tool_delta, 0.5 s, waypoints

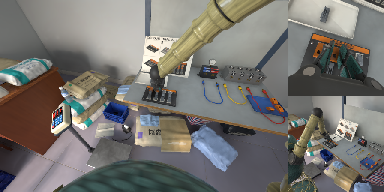R 100 495 588, 13 85 51, 97 1 -26, 21. Head 13 45. Camera 546, 0 70 71, 100 0 0

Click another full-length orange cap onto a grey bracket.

R493500512500499500479
